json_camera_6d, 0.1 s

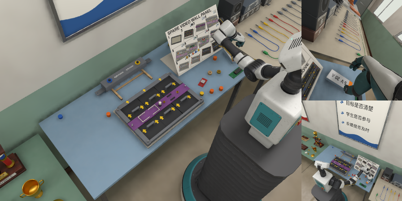R 534 -349 1770, 1 57 82, 93 -30 20, 54, tips 15 12 125, 24 81 125, 6 81 125, -10 40 66, -21 39 59. Base. Camera 1367, -1 -57 -82
{"arm": {"position": [0.534, -0.349, 1.770], "rotation": [-0.359, -0.766, 0.532, 0.933, -0.300, 0.198], "gripper": 0.054, "thumb": [0.015, 0.012, 0.125], "index": [0.024, 0.081, 0.125], "middle": [0.006, 0.081, 0.125], "ring": [-0.010, 0.040, 0.066], "little": [-0.021, 0.039, 0.059]}, "base": [0.000, 0.000, 0.000]}

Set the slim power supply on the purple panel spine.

{"arm": {"position": [0.534, -0.344, 1.777], "rotation": [-0.359, -0.767, 0.532, 0.933, -0.301, 0.197], "gripper": 0.054, "thumb": [0.015, 0.013, 0.124], "index": [0.024, 0.081, 0.126], "middle": [0.006, 0.081, 0.126], "ring": [-0.010, 0.040, 0.067], "little": [-0.021, 0.039, 0.059]}, "base": [0.000, 0.000, 0.000]}
